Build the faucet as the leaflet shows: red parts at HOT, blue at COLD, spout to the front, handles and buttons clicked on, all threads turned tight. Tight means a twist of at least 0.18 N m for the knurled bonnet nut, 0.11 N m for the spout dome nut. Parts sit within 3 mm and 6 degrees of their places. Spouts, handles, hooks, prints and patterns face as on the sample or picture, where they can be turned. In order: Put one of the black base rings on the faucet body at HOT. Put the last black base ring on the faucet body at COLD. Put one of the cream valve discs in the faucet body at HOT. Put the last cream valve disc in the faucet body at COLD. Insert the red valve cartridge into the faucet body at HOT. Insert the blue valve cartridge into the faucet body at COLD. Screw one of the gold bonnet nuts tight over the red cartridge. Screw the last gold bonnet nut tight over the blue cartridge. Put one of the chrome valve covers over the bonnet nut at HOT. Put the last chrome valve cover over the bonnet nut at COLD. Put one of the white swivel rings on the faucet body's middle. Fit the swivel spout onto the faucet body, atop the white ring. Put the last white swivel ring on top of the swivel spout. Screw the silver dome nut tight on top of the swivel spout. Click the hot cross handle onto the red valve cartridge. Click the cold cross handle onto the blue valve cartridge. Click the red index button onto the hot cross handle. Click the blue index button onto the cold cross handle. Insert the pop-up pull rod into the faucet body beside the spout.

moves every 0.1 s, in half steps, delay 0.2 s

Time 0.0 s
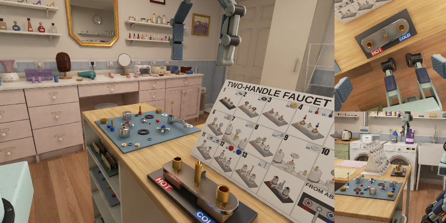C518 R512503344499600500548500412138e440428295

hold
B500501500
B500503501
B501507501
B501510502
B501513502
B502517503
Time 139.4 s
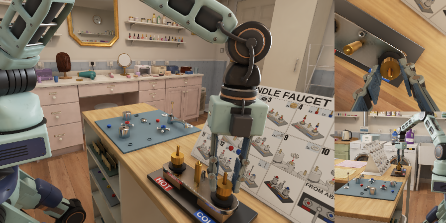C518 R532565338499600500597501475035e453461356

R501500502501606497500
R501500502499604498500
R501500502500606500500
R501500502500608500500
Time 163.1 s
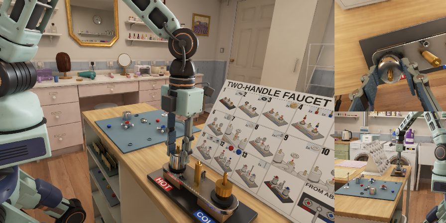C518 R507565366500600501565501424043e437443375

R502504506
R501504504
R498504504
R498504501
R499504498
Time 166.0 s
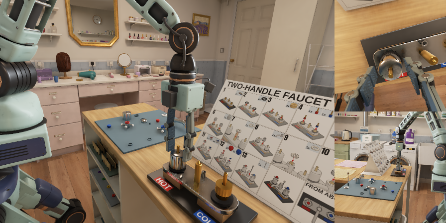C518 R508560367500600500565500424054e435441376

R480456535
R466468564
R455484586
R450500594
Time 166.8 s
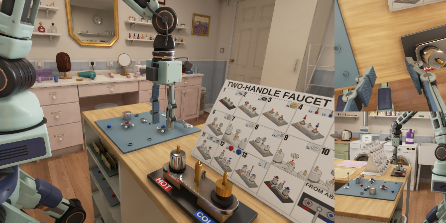C518 R492551395500600500565500424058e419433384

R450510594
R449510595
R450510597
R450510597
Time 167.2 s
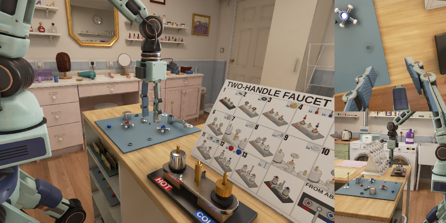C518 R481553416500600500565500424058e414432389

R449510595
R449512595
R450514597
R450516597
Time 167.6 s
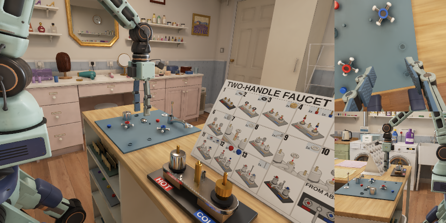C518 R470555436500600499565499424058e413433394

R451518596
R450522594
R450526594
R452526593
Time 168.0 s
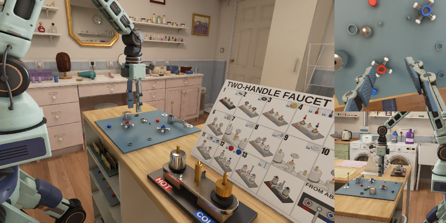C518 R458560458500600499565499424058e415435403

R453526592
R457526582
R469524557
R484518530
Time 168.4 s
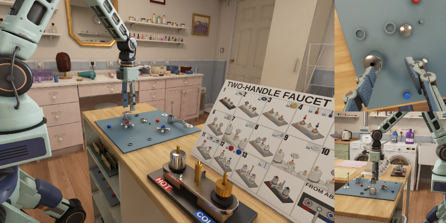C518 R448566477500600499565499424058e417441416

R495510511
R499502503
hold
hold
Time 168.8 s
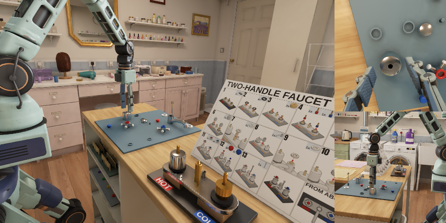C518 R446568481500600500565500424058e418443419

R500512500
R499524498
R499532498
R500534500
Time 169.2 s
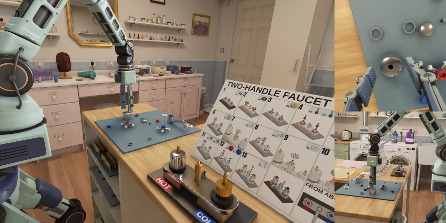C518 R445571481500600500565500424058e418443420

R500530500
R500518500
R500508500
hold
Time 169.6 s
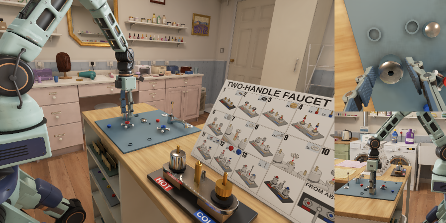C518 R445577481500600500565500424058e420446423

R500500500
hold
R500500500500500500479
R500500500
hold
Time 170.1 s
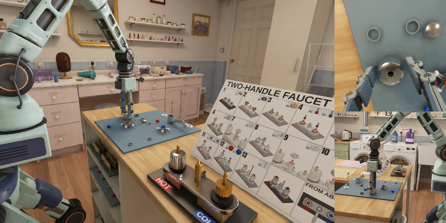C518 R445577481500600500565500424057e420446423

hold
hold
hold
hold
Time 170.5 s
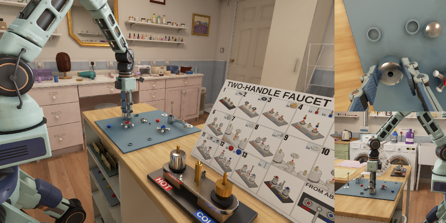C518 R445577481500600500565500424044e420446423

R500500500500500500490
hold
R500494500
R500486500
R500474500
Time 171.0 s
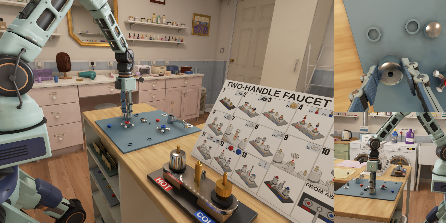C518 R445577481500600500565500424044e420446423

R502466496
R513458477
R528456452
R542462430
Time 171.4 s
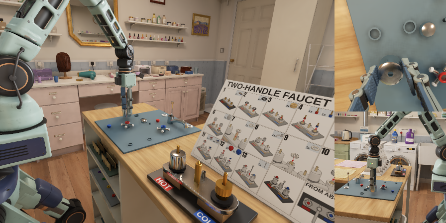C518 R447570479500600500566500424044e418442418

R551472415
R555478407
R555480407
R555482407
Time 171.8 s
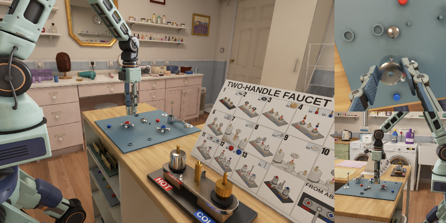C518 R457563462500600501565501424044e417437406

R555482407
R557482406
R555482407
R554482405
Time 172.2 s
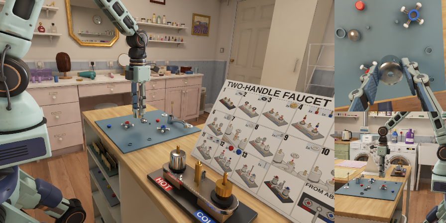C518 R470559441500600501565501424044e416434397

R554482405
R555482407
R557482409
R554482408
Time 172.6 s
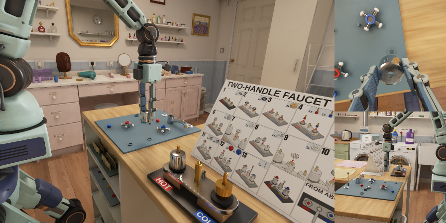C518 R482555421500600501565501424044e417433390

R554484405
R555484407
R557484409
R555486407
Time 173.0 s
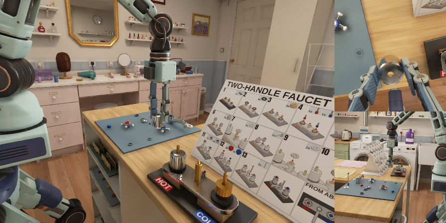C518 R494551400500600501565501424044e421434385

R555488407
R555488407
R555490407
R555492407
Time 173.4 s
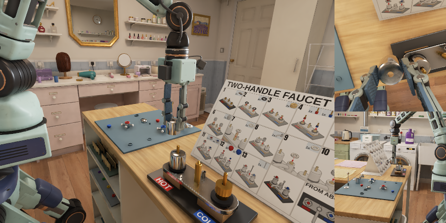C518 R507548380499600501566501425044e429438380

R555494407
R554496405e545532460
R556496404e546536457
R557498406e549542458
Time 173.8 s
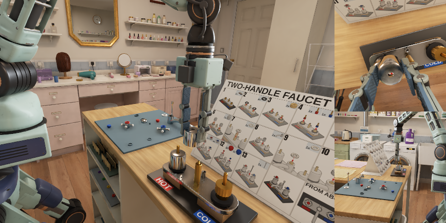C518 R519547359499600501565501424044e439444373

R554504413
R539520433
R524534457
R513540479
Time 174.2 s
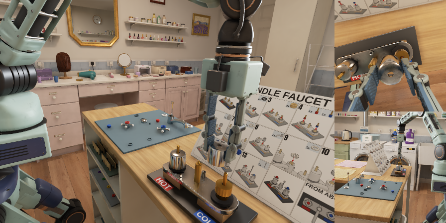C518 R530549341499600501565501424044e450454364

R504536495497500499500
R501522502
hold
hold
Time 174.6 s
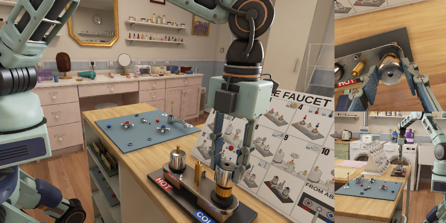C518 R532556338500600500565500424044e453457362

hold
R500502500
R500506500
R501508502
R501510502
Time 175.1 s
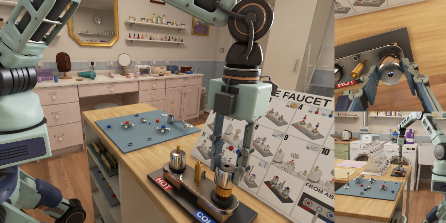C518 R532557338500600500565500424044e453458362

R501510502
R500510500
R498510501
R498512501
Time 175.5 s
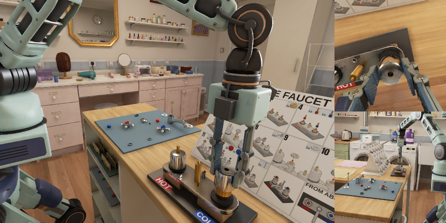C518 R533559338500600500565500424044e454458362

R500510500
R502510499
R500510500
R500510500
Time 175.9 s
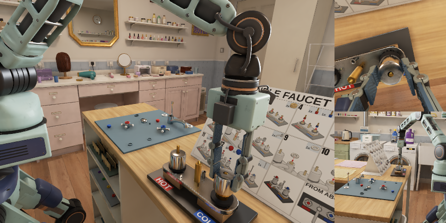C518 R532561339500600500565500424044e454459362

R500510500
R500512500
R500512500
R500510500
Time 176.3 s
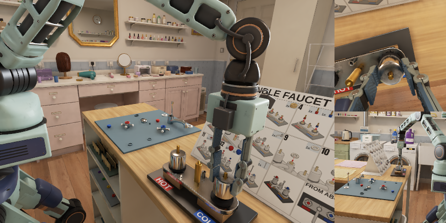C518 R532564339500600500565500424044e455460362

R500508500
R500506500
R500504500
hold
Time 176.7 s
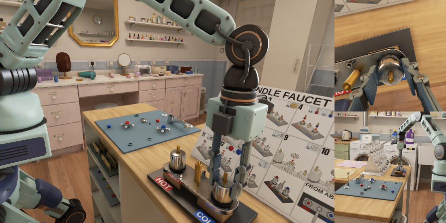C518 R533566339500600500565500424044e455461362

hold
R500504500500500500510
hold
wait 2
R498496501
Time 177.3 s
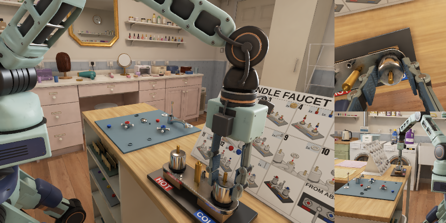C518 R533566338500600500565500424054e455461362

R500488500
R499478498
R499466498
R500454500
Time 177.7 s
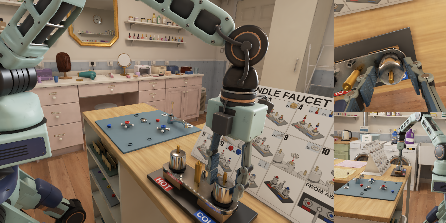C518 R532565339500600500565500424054e455460362

R500446500
R499440520500500500491
R498444554
R496452587
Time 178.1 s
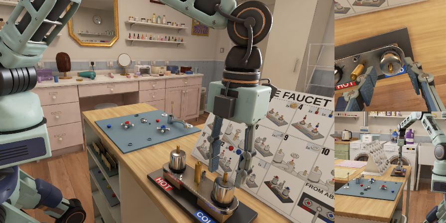C518 R532554339500600500565500424054e451456363

R495468603
R495478610
R496482612
R495482610
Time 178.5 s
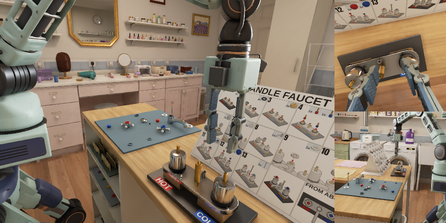C518 R531545358500600500565500424045e447450373

R493484611
R495484610
R496482612
R495484610
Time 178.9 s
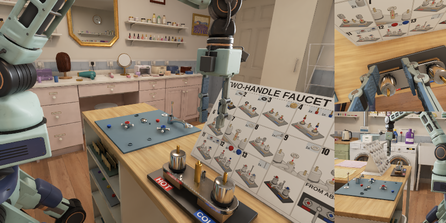C518 R530541382500600500565500424045e445448382

R494484613
R495492610
R496502612
R495520607
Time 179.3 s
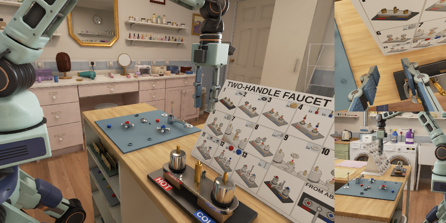C518 R528538407500600499565500424045e444449392

R496538602
R497552596502500499500
R496560594
R495562593
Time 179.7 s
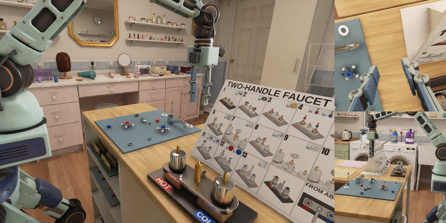C518 R527543430500600499565500424045e448454402

R493564594
R496562590
R496560587
R497558570
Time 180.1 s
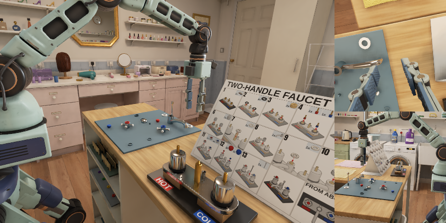C518 R526557450500600499565500424045e452464412

R499558542
R501556519
R500548507
R498532501
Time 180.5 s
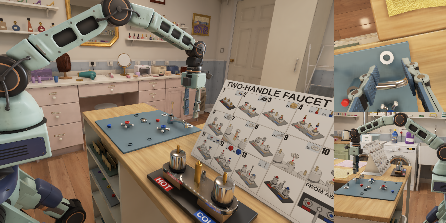C518 R525570463500600499565500424045e455473419

R499514498
hold
hold
R499510503
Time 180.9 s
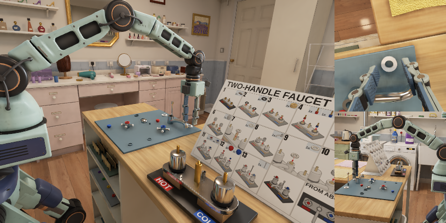C518 R525576463500600500565500424045e456474420

R499522506
R501524504
R501516502
hold
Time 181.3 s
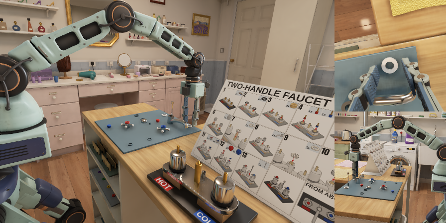C518 R525579464500600500565500424045e456476420

R500502500
hold
hold
R500500500500500500480
hold
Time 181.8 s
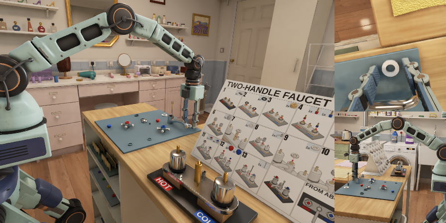C518 R525580464500600500565500424045e456476421

hold
hold
hold
hold
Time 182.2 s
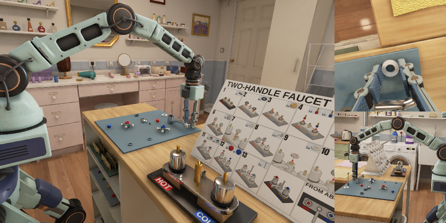C518 R525580464500600500565500424031e456476421

R500500500500500500490
hold
R500498500
R500492500
R500482500
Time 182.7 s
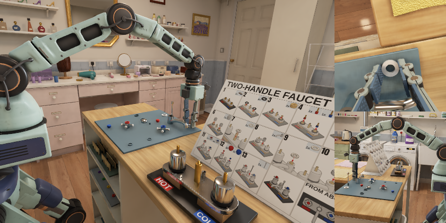C518 R525580464500600500565500424030e456476421

R500474500
R501460494
R499444484
R498440458
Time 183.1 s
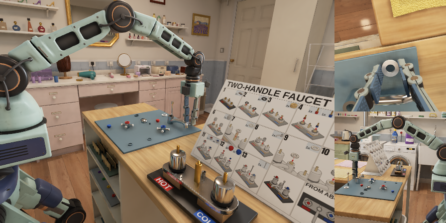C518 R525575464500600500565500424030e455473420

R494452424
R496468401
R495476392
R493480394
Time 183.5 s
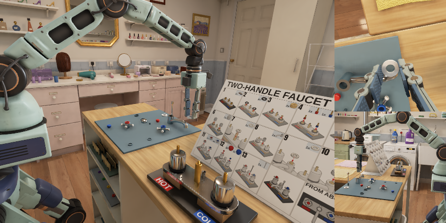C518 R524564449501600500565500424030e451462411

R494482391
R494484391
R494484391
R494484391
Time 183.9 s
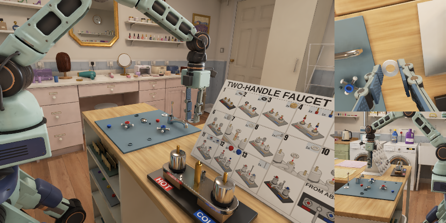C518 R523560425500600501565500424030e447453399

R494482391
R495484392
R494484391
R494484391
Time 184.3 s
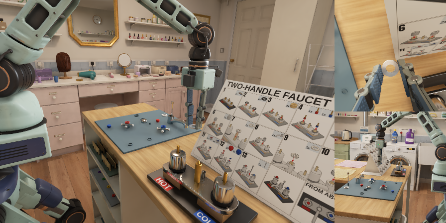C518 R522556401500600500565500424030e444448388

R494486391
R495488392
R495492390
R495494392
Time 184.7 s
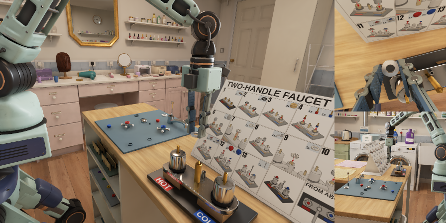C518 R521553377500600501565500424030e441445379

R494496395
R495504414
R497518449
R498522479
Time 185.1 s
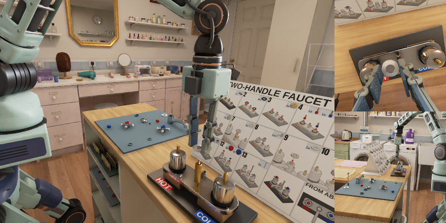C518 R520553355500600501565501424030e441446370

hold
hold
hold
hold
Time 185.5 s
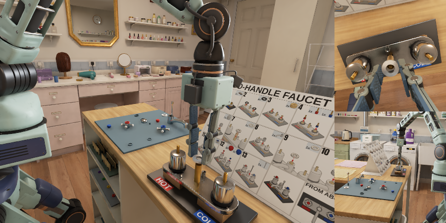C518 R520555352500600500565500424030e442447369

R502500499
R502504499
R500508500
R498512501
R500512500
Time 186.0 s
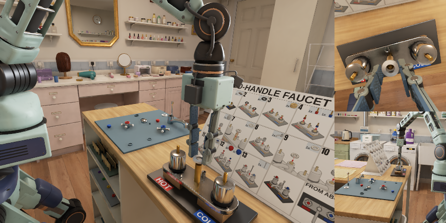C518 R520556352500600500565500424030e443447369

R500512500
R500510500
R500510500
R500512500
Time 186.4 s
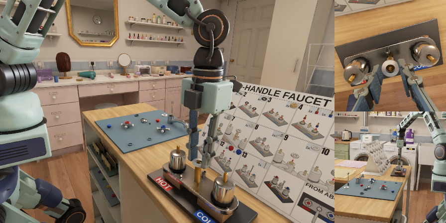C518 R520559352500600500565500424030e444448369

R500512500
R500510500
R500510500
R500512500
